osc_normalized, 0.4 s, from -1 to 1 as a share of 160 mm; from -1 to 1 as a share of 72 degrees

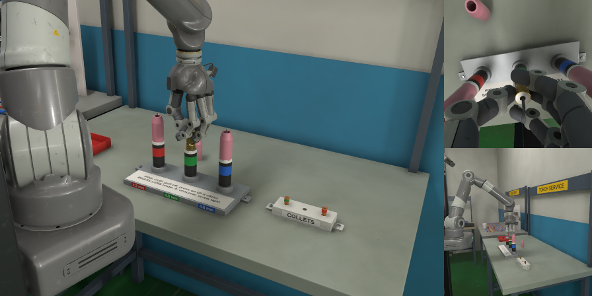R 489 118 148, -1 0 -100, 0 -100 0, 15, tips 0 -14 174, 30 -1 170, 0 25 179, -30 -1 171. Camera -243 -601 570, 70 58 -41, 65 -76 3

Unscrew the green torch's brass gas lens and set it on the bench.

[-0.019, -0.010, 0.002, 0.002, -0.003, 0.654, 1.00, 0.000, -0.037, 0.030, 0.000, 0.013, 0.011, 0.000, 0.007, 0.006, 0.000, 0.015, 0.014]
